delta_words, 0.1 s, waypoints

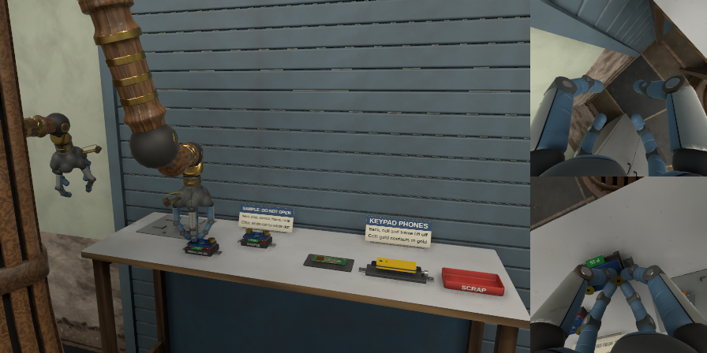R -244 519 1322, 0 100 0, -10 0 99, 17, tips 0 -18 178, 19 0 178, 0 18 179, -18 0 178. L -742 402 1560, -5 89 45, 95 19 -26, 80, tips 0 50 179, 50 0 179, 0 -49 179, -50 0 178. Base. Camera 571, 0 23 97, 100 0 0

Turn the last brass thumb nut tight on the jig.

R left 1 up 1 cw 14 close 15t500514492i480500488m501479488r521499487 L right 0 open 1t500500500i499500500m500500500r501500500 B501500500
